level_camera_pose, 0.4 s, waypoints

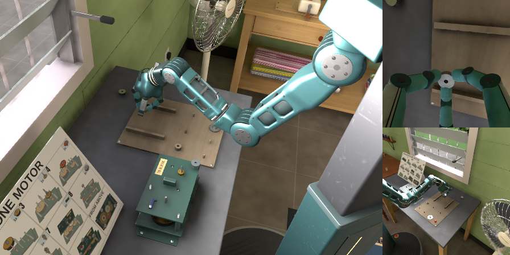R -89 831 929, -21 97 9, 75 22 -63, 18, tips 0 -18 151, 16 9 151, -15 8 151. Base. Camera 892, 6 70 71, 100 -9 0
R478708482479597509575522437018t500500500i500500500m500500500 B500500500

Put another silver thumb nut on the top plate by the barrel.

R478681482479597509575522437004t500518491i479487487m523488485
